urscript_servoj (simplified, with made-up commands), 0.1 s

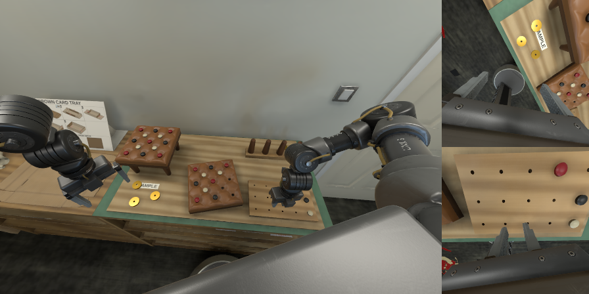R joints 79 53 -123 132 -61 -32 -9, 301 -331 91, 0 0 -100, -15 -99 0, 32. L joints 112 40 -117 125 -70 7 21, 440 270 284, 0 0 -100, 48 -88 0, 110. Torso joints 907. Base. Head -16 49. Camera 126 -22 751, 63 -18 -75, -27 -96 0
right: servoj([1.3750, 0.9267, -2.1427, 2.2998, -1.0570, -0.5533, -0.1606])
right: rq_move(182)
left: servoj([1.9483, 0.6950, -2.0418, 2.1737, -1.2244, 0.1164, 0.3602])
left: rq_move(0)
set_torso([0.907])
set_base([0.000, 0.000, 0.0000])
set_head([-0.2771, 0.8498])

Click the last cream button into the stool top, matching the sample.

right: servoj([1.3690, 1.1306, -2.1685, 2.2977, -0.9872, -0.5560, -0.3960])
left: servoj([1.9511, 0.6942, -2.0408, 2.1755, -1.2259, 0.1185, 0.3627])
set_torso([0.906])
set_head([-0.2761, 0.8498])
